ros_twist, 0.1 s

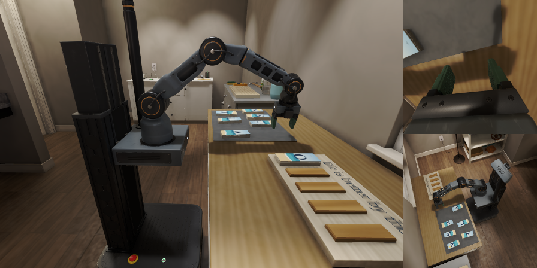R 623 41 894, 2 21 -98, 100 -5 1, 68. Base. Camera 298 -788 1183, -5 92 -38, 100 5 -1

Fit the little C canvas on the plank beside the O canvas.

twist: {linear: {x: -0.008, y: 0.102, z: -0.002}, angular: {x: -0.08, y: 0.02, z: 0.70}}
gripper: {position: 0.068}
cmd_vel: {linear: {x: 0.000, y: 0.000}, angular: {z: 0.00}}
